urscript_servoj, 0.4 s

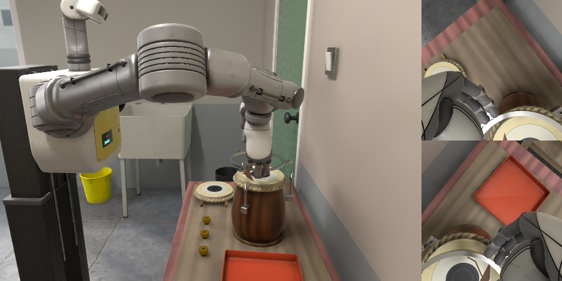R joints 97 59 -95 97 -67 65 -39, 584 -80 286, 0 76 -65, -1 -65 -76, 42, tips 14 21 134, 26 80 135, 7 80 135, -11 43 71. L joints 88 57 -80 96 -74 74 -36, 586 72 285, 0 -76 -65, 0 -65 76, 42, tips 14 -21 134, 26 -80 135, 7 -80 135, -11 -44 71. Torso joints 696. Base. Camera 481 -928 595, -4 96 -28, 100 4 -1
servoj([1.7007, 1.0313, -1.6615, 1.6921, -1.1616, 1.1380, -0.6796]) # right
rq_move(151) # right
set_thumb([0.014, 0.021, 0.134]) # right
set_index([0.026, 0.080, 0.135]) # right
set_middle([0.007, 0.080, 0.135]) # right
set_ring([-0.011, 0.043, 0.071]) # right
servoj([1.5316, 0.9991, -1.4006, 1.6674, -1.2943, 1.2956, -0.6294]) # left
rq_move(151) # left
set_thumb([0.014, -0.021, 0.134]) # left
set_index([0.026, -0.080, 0.135]) # left
set_middle([0.007, -0.080, 0.135]) # left
set_ring([-0.011, -0.044, 0.071]) # left
set_torso([0.696])
set_base([0.000, 0.000, 0.0000])

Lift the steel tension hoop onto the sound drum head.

servoj([1.7454, 0.9152, -1.6475, 1.7699, -1.1967, 1.0884, -0.4749]) # right
rq_move(186) # right
set_index([0.025, 0.075, 0.134]) # right
set_middle([0.008, 0.075, 0.135]) # right
servoj([1.4704, 1.1909, -1.3722, 1.8269, -1.2861, 1.2842, -0.6742]) # left
rq_move(187) # left
set_index([0.025, -0.076, 0.135]) # left
set_middle([0.007, -0.075, 0.134]) # left
set_base([0.000, 0.000, 0.0001])
